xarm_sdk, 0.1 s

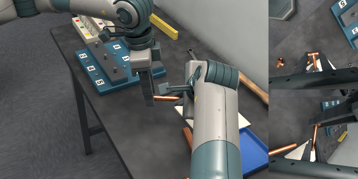R 757 86 101, 17 63 -76, 39 66 64, 14. L 690 131 102, 14 -9 -99, 50 87 0, 40. Camera 379 -418 664, 33 68 -65, 90 -44 -1
right.set_servo_cartesian([756.7, 85.6, 101.2, 139.7, -7.9, 155.7])
right.set_gripper_position(92)
left.set_servo_cartesian([690.4, 131.0, 101.8, -179.7, 9.5, 149.9])
left.set_gripper_position(264)

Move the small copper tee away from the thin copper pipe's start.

right.set_servo_cartesian([756.3, 85.7, 102.0, 139.4, -8.1, 156.2])
right.set_gripper_position(0)
left.set_servo_cartesian([692.1, 129.7, 101.9, -179.7, 9.9, 149.9])
left.set_gripper_position(196)
